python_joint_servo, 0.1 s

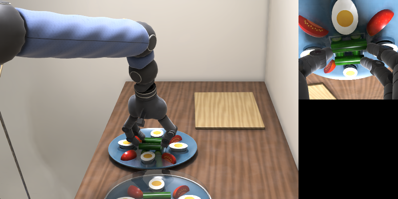R joints 98 75 -113 120 -58 3 -16, 617 -394 901, 12 32 -94, -86 50 6, 58, tips 0 -41 177, 15 43 178, -15 35 178. Torso joints 732. Base. Camera 368 -1653 1529, 18 91 -36, 98 -20 -3
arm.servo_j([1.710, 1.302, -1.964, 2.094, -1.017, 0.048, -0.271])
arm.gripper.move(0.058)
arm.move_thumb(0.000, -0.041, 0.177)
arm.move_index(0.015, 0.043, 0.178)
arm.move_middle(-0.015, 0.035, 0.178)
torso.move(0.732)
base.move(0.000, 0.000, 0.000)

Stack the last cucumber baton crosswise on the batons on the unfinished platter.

arm.servo_j([1.706, 1.301, -1.964, 2.094, -1.012, 0.043, -0.273])
arm.gripper.move(0.043)
arm.move_thumb(0.000, -0.037, 0.176)
arm.move_index(0.015, 0.038, 0.177)
arm.move_middle(-0.015, 0.035, 0.177)
